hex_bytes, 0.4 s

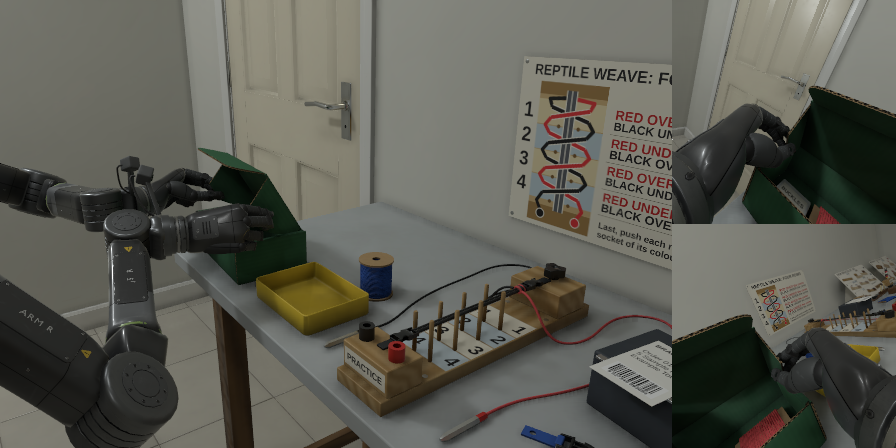R -132 333 925, 56 34 76, 82 -37 -44, 0, tips 21 39 124, 26 58 128, 6 50 123, -10 43 56, -22 42 51. L -243 334 1094, 92 34 21, 8 37 -93, 0, tips 20 -42 124, 25 -61 127, 7 -52 124, -10 -43 56, -22 -42 50. Base. Camera 440, 0 34 94, 100 1 0

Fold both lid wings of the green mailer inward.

800800800800800800FFF7E681E7F27F87F47FA8008008008008008008008008008417D77E6800800800F5985A86882281675E82E8047C3813800800800800800800800800800
